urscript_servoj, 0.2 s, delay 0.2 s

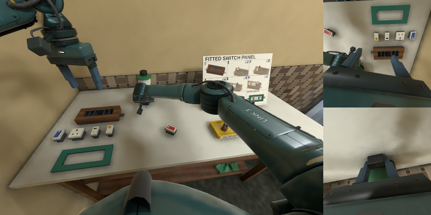R joints 84 1 -103 56 -128 61 -105, 671 5 821, 64 -5 -77, 7 100 -1, 40. L joints 112 38 -87 90 -73 106 -142, 470 184 1066, 0 0 -100, 28 96 0, 80. Torso joints 315. Base. Head -9 41. Camera 112 -12 1251, 74 -11 -66, -15 -99 0
servoj([1.4634, 0.0135, -1.7900, 0.9786, -2.2270, 1.0575, -1.8302]) # right
rq_move(163) # right
servoj([1.9475, 0.6687, -1.5197, 1.5675, -1.2700, 1.8509, -2.4715]) # left
rq_move(69) # left
set_torso([0.315])
set_base([0.000, 0.000, 0.0000])
set_head([-0.1490, 0.7202])

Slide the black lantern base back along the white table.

rq_move(112) # right
set_base([0.000, 0.000, -0.0001])
set_head([-0.1469, 0.7187])
